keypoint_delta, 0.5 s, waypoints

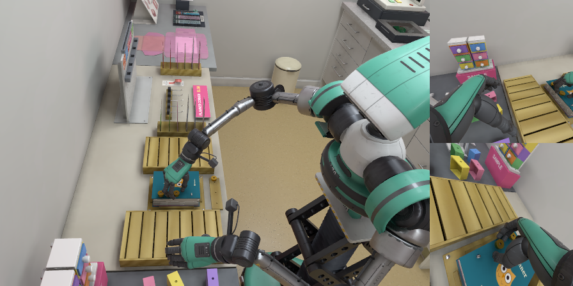R -56 966 824, 1 100 1, -75 1 -66, 31, tips 15 24 124, 24 69 126, 6 70 125, -10 40 64, -21 39 58. L 6 830 526, -10 83 55, 99 1 16, 96, tips 15 12 123, 21 -106 124, 4 -106 125, -13 -107 122, -28 -104 102. Base. Camera 1001, 6 65 75, 100 -9 0

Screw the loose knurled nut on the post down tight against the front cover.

R497500503467501509532500485t499501500i500500500m500499500r500500502l500500501 L500500500 B500500500
